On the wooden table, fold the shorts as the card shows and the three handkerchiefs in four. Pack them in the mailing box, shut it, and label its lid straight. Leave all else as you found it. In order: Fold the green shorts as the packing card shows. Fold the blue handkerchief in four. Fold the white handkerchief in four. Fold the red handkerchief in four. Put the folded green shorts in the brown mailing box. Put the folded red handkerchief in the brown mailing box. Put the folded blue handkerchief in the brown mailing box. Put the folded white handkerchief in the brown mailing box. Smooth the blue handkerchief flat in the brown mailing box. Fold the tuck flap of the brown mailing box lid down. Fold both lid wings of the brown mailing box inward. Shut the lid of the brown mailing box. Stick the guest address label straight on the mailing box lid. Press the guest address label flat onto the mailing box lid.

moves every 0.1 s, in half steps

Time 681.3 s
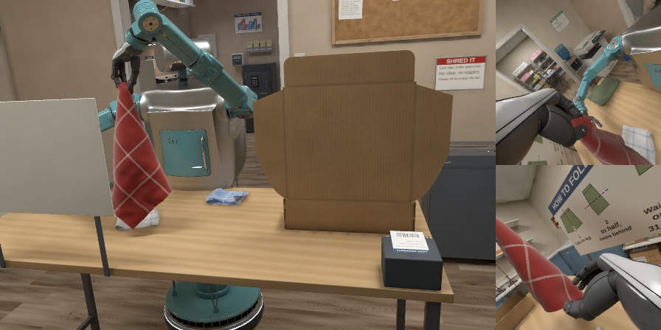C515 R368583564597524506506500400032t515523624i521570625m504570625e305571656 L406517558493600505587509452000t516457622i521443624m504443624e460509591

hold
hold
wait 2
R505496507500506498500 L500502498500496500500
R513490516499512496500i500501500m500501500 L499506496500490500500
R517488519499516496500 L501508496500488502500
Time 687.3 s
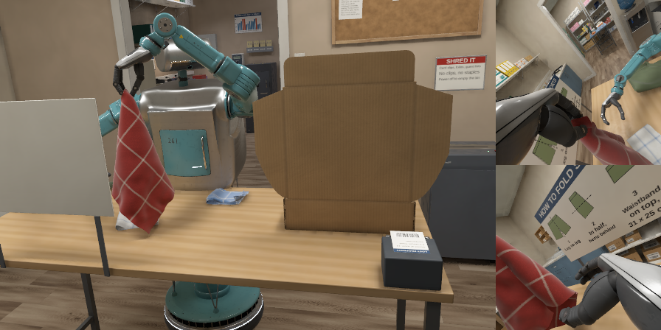C515 R372587563597517482482500402060t515510624i521585626m504585625e306579664 L406522560491600498597509525000t516457622i521443624m504443624e488521579

R502500498t500498500i500501500 L501500504500484500500
Rt500499500 L501498504500484500500
R502502498i500499500m500499500 L501500506500484500500
R502502498 L501500506500484500500e511490504
R502500498500502500500t500502500 L501500506500484500500
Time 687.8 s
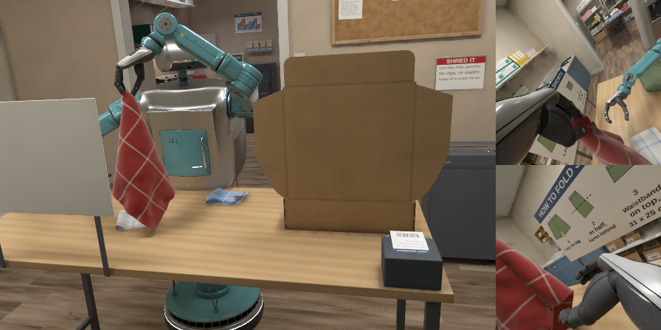C515 R373587562597517482481500402061t515508624i521585626m504585625e306580663 L406522561491600497592509539000t516457622i521443624m504443624e490520579

R502500498t500501500 L501498506500486500500
L501500504500488498500
hold
hold
hold
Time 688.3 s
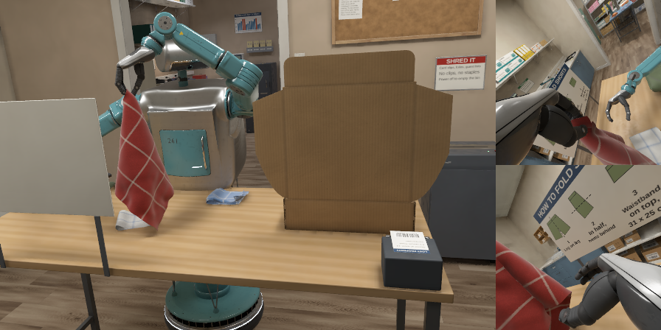C515 R373587562597517481481500402060t515509624i521585626m504585625e306579663 L406522562492600496589509545000t516457622i521443624m504443624e491518580

hold
hold
hold
hold
hold
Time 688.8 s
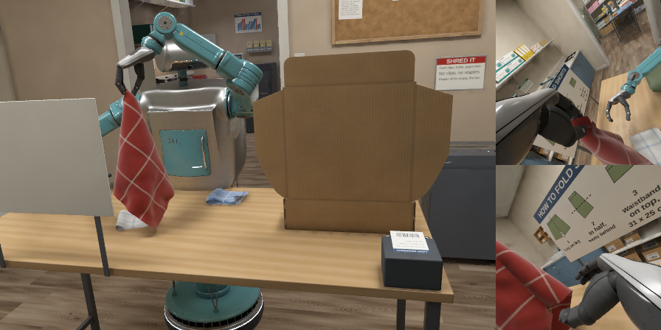C515 R373587562597517481481500402060t515509624i521585626m504585625e306579663 L406522562492600496589509545000t516457622i521443624m504443624e491518580

hold
hold
hold
hold
hold
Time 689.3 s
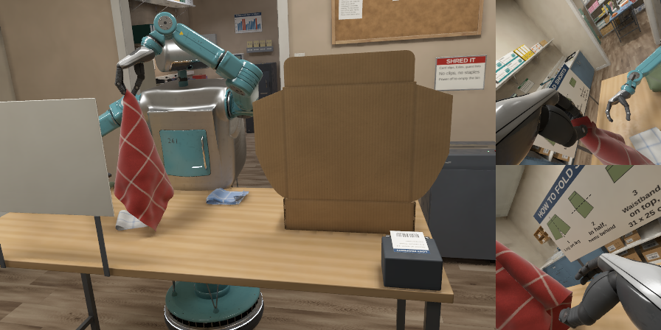C515 R373587562597517481481500402060t515509624i521585626m504585625e306579663 L406522562492600496589509545000t516457622i521443624m504443624e491518580

hold
hold
hold
hold
hold
hold
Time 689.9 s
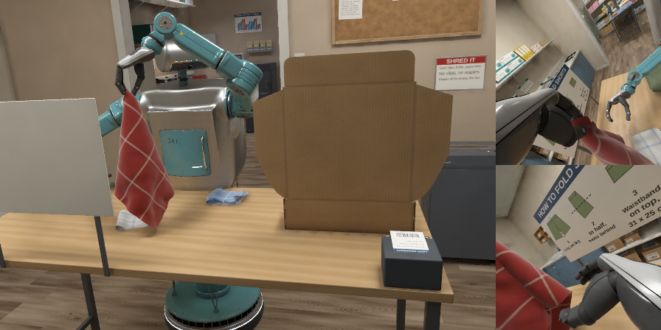C515 R373587562597517481481500402060t515509624i521585626m504585625e306579663 L406522562492600496589509545000t516457622i521443624m504443624e491518580

hold
hold
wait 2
R507504507500498498500t500501500
R514510514499498494500t500506500i500497500m500498500
R519512515499496494500t500504500i500496500m500496500
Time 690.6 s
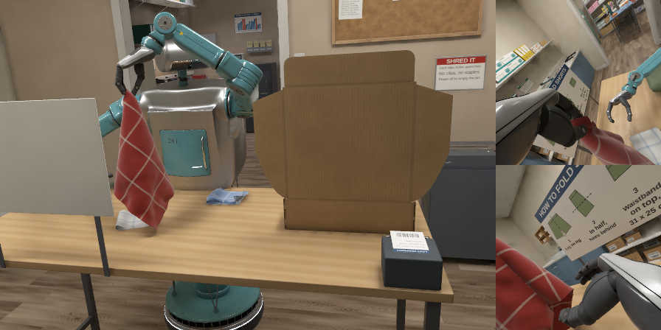C515 R374588564597515482482500402059t515511624i521584626m504585625e307581664 L406522562492600496589509545000t516457622i521443624m504443624e491518580

R519512515499496494500i500498500m500498500
R519512515499496494500t500501500i500499500m500498500
R519512515499496494500t500499500i500499500m500498500
R517510515499496494500t500504500i500497500
R517510515499498494500t500501500i500498500m500498500
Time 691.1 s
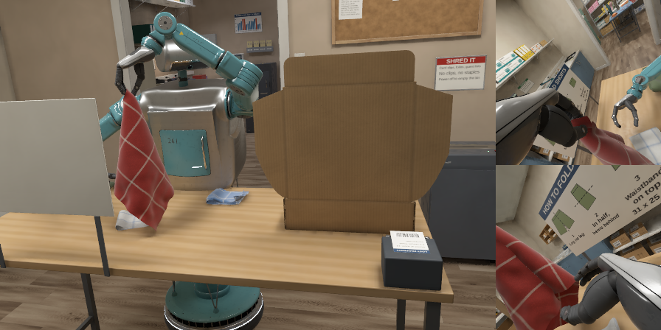C515 R379590567598511485485500401053t515513624i521581626m504581626e309587666 L406522562492600496589509545000t516457622i521443624m504443624e491518580

R518508509499498496500
R518504501t500505499i500496499m500497499
R518504497t500501500i500499500m500499500
R517502495t500505500i500497500m500498500
R517502495t500499500i500499500
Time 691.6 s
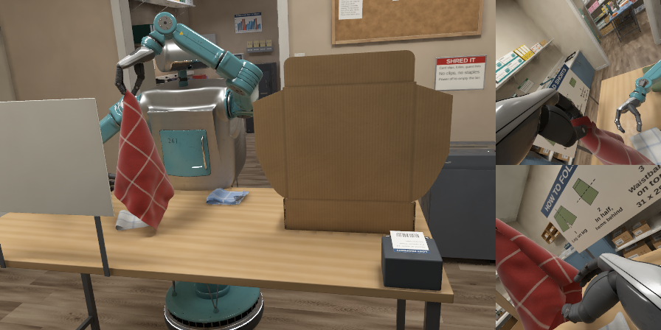C515 R383592569599508486486500401046t515517624i521578625m504578625e311589665 L406522562492600496589509545000t516457622i521443624m504443624e491518580

R518502497t500503500i500498500
R516502497t500498500i500501500m500499500
R516502497t500499500i500501500
R518502497
R515500495
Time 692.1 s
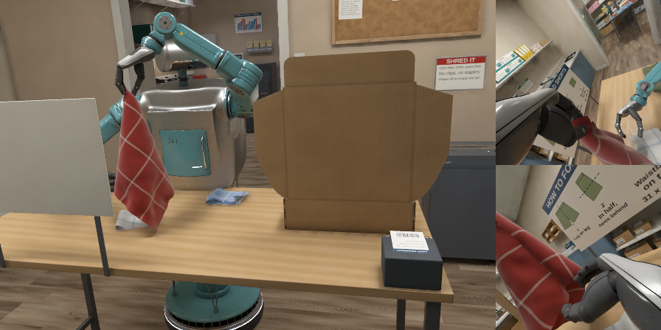C515 R388592568599508486486500401045t515517624i521577625m504577625e312589663 L406522562492600496589509545000t516457622i521443624m504443624e491518580

R510500498
hold
hold
hold
hold
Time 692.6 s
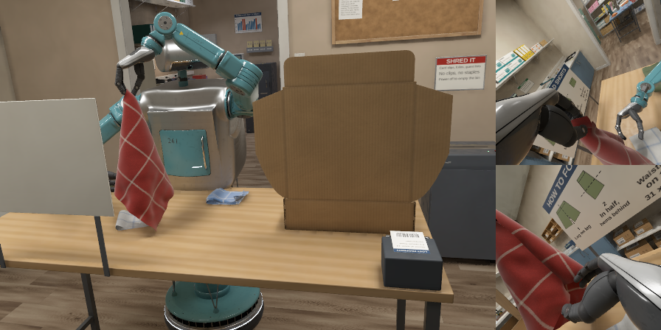C515 R389592567599508486486500401045t515517624i521577625m504577625e312588662 L406522562492600496589509545000t516457622i521443624m504443624e491518580

hold
hold
hold
hold
R502492498
R506484497
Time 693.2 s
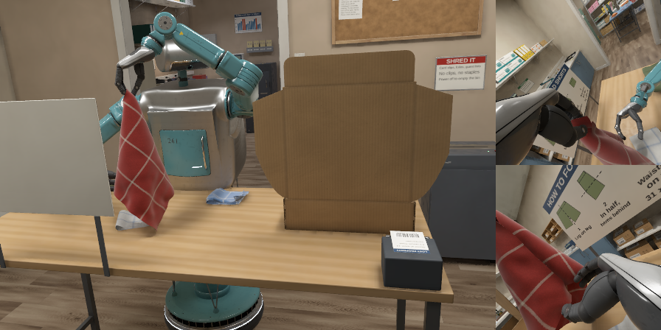C515 R390591567599508486486500401045t515517624i521577625m504577625e312588661 L406522562492600496589509545000t516457622i521443624m504443624e491518580

R506478497
R506478497
R505478495
R506480497
R510486496
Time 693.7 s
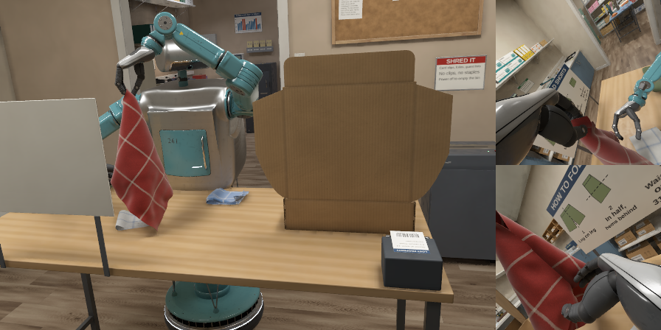C515 R391586566599508486486500401045t515517624i521577625m504577625e309582658 L406522562492600496589509545000t516457622i521443624m504443624e491518580

R515496495
R517500495
R517500495
R518500497
R518500497
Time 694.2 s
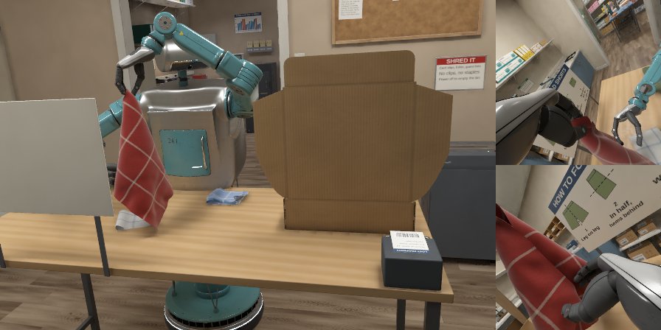C515 R396586565599508486486500401045t515517624i521577625m504577625e309579654 L406522562492600496589509545000t516457622i521443624m504443624e491518580

R517500495
R517500495
R517500495
R516500497
R510500498
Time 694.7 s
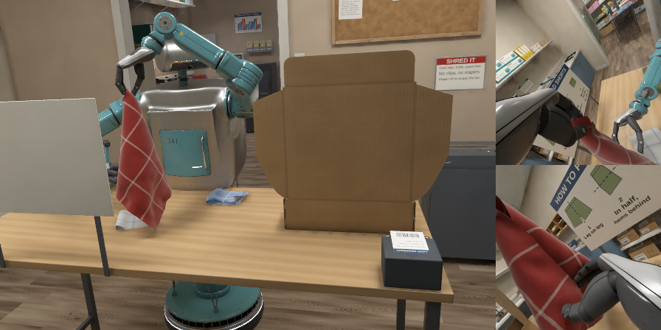C515 R400586564599508486486500401045t515517624i521577625m504577625e310576649 L406522562492600496589509545000t516457622i521443624m504443624e491518580

R504500499
hold
hold
hold
hold
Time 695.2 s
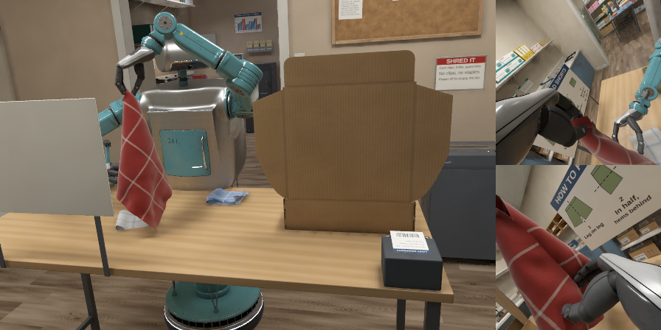C515 R401585564599508486486500401045t515517624i521577625m504577625e310576649 L406522562492600496589509545000t516457622i521443624m504443624e491518580

hold
hold
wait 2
R504500499500494500500
R504500497500488500500t500501500
R503500495500486500500t500500501i500499500
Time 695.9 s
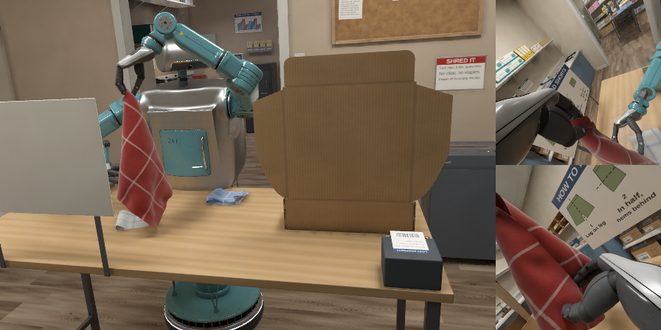C515 R401585564599509489489500401045t515517624i521577625m504577625e312580649 L406522562492600496589509545000t516457622i521443624m504443624e491518580

R501500496500486500500t500500501
R504500497500486500500t500499500
R504500497500486500500t500501499m500499500
R504500497500486500500
R502500498500486500500
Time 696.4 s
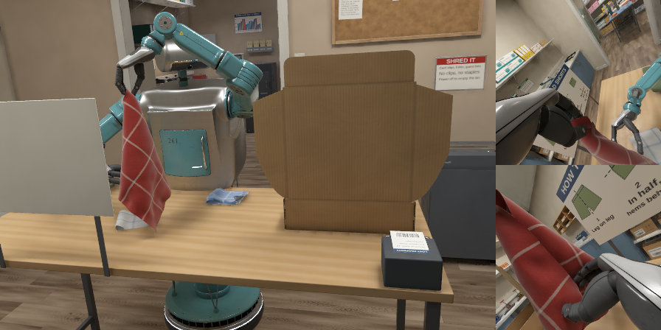C515 R402586564600509503503500400043t515518624i521576625m504576625e317587648 L406522562492600496589509545000t516457622i521443624m504443624e491518580

R503500495500486500500
R504500497500488500500t500502500i500497500m500497500
R505500503500492500500i500498500m500499500
R503502508t500506500i500496500m500498500
R504502510t500510499i500494499m500497499
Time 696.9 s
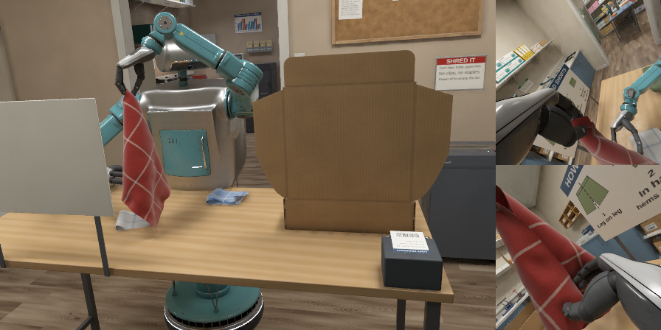C515 R403586564599509512512500401039t515520624i521574625m504574625e319589646 L406522562492600496589509545000t516457622i521443624m504443624e491518580

R504504510t500510499i500494499m500496499
R501506506t500508498i500494499m500496499
R500510502t500506499i500496500m500496500
R498510500i500496500
R498510500t500503500m500497500
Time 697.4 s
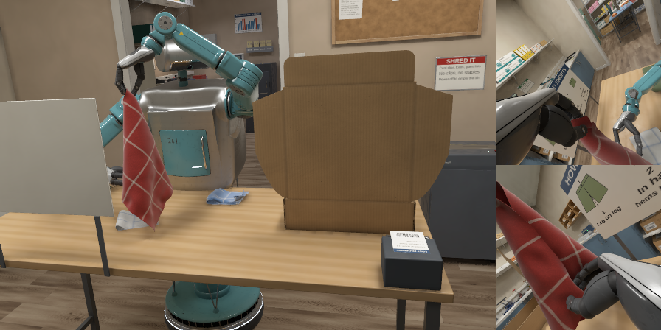C515 R403587566599509512512500401021t516531622i521566624m504569624e319590648 L406522562492600496589509545000t516457622i521443624m504443624e491518580

R498512500t500504500i500497500m500497500
R498512500i500497500m500497500e500502502
R496512501t500503500i500497500m500497500e500502502
R496510501t500501500e501504504
R498512500t500498500i500501500e503506504
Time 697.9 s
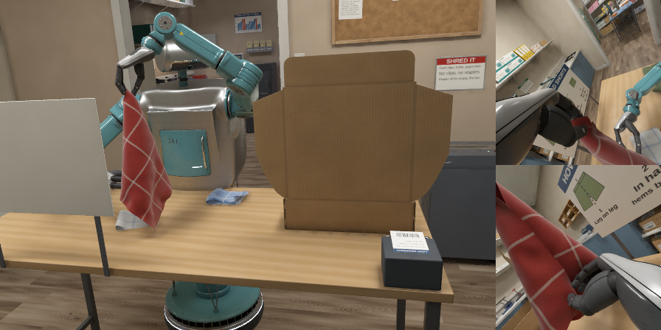C515 R402591566599509512512500401012t516536623i521562624m504564624e320591649 L406522562492600496589509545000t516457622i521443624m504443624e491518580

R498510500t500494501i500503500m500501500
Rt499492502i500505501m500502501
R500502500
hold
hold
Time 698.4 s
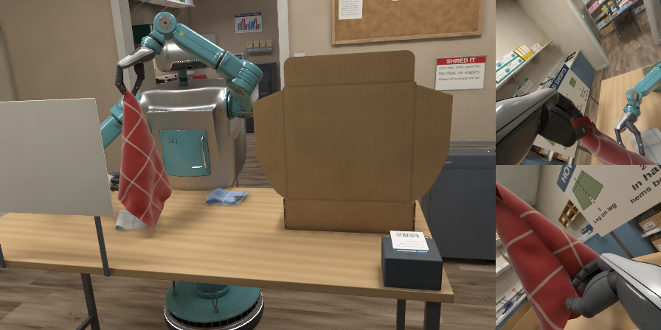C515 R402592566599509512512500401022t515528624i521566625m504566625e320591649 L406522562492600496589509545000t516457622i521443624m504443624e491518580

hold
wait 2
R498494498t500497500i500502500m500502500
R497490496
R497488496t500492500i500507500m500508500
R497488496t500498500i500502500m500502500
